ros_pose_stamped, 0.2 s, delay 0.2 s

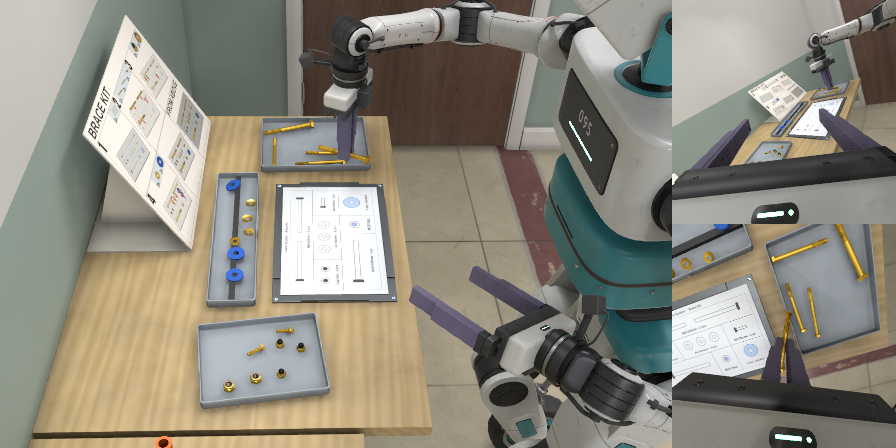R 453 -364 69, 1 0 -100, -50 -86 0, 9. L 364 163 213, 60 -80 -7, -77 -55 -33, 128. Camera 619 926 1017, -9 -75 -66, -100 10 2
right_pose: {position: {x: 0.4526, y: -0.3639, z: 0.0690}, orientation: {x: 0.966, y: -0.260, z: 0.003, w: 0.001}}
right_gripper: {position: 0.0087}
left_pose: {position: {x: 0.3641, y: 0.1631, z: 0.2133}, orientation: {x: 0.592, y: -0.430, z: 0.652, w: 0.199}}
left_gripper: {position: 0.1280}

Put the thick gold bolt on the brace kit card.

right_pose: {position: {x: 0.4537, y: -0.2954, z: 0.0714}, orientation: {x: 0.918, y: -0.397, z: 0.003, w: -0.002}}
right_gripper: {position: 0.0002}
left_pose: {position: {x: 0.3641, y: 0.1632, z: 0.2135}, orientation: {x: 0.592, y: -0.430, z: 0.652, w: 0.199}}
